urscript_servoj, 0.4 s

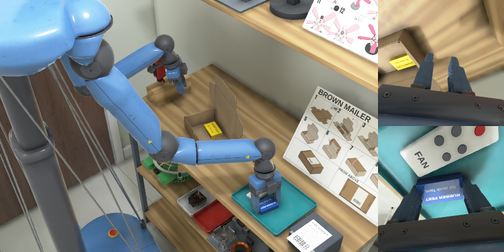R joints 21 19 67 -10 -83 72, 512 -422 20, -1 -17 -98, 100 -4 0, 69. L joints -9 3 110 -1 -98 -27, 495 156 146, 26 -3 -97, 57 81 13, 28. Torso joints 769. Base. Camera -145 -1256 1282, 32 69 -65, 89 -46 -5
servoj([0.3673, 0.3280, 1.1650, -0.1683, -1.4413, 1.2643]) # right
rq_move(68) # right
servoj([-0.1485, 0.0481, 1.9224, -0.0118, -1.7100, -0.4771]) # left
rq_move(178) # left
set_torso([0.769])
set_base([0.000, 0.000, 0.0000])

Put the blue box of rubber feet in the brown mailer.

servoj([0.3672, 0.3157, 1.2337, -0.1674, -1.4963, 1.2552]) # right
rq_move(79) # right
servoj([-0.1481, 0.0474, 1.9236, -0.0116, -1.7102, -0.4773]) # left
set_base([0.000, 0.000, 0.0001])
